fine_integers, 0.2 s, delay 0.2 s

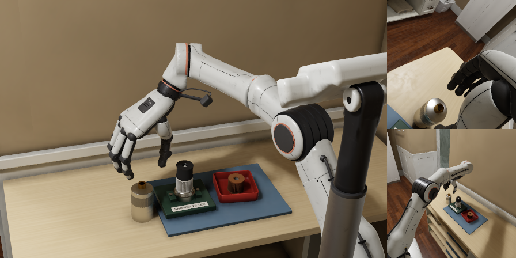R 596 371 159, 0 0 -100, -34 94 0, 74, tips 21 19 176, 30 114 178, 6 114 178, -18 115 173, -39 118 155. Base. Camera -756 547 1095, 84 -19 -52, -20 -98 3
59639,37061,15890,-5384,30928,-29,7391,2137,1878,17637,2994,11398,17768,601,11399,17820,-1753,11457,17294,-3888,11758,15524,0,0,0

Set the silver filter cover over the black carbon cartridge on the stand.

59390,37920,13461,-5480,31022,82,7353,2133,1852,17638,2990,11401,17764,605,11402,17816,-1750,11475,17296,-3909,11754,15524,-5,-15,1
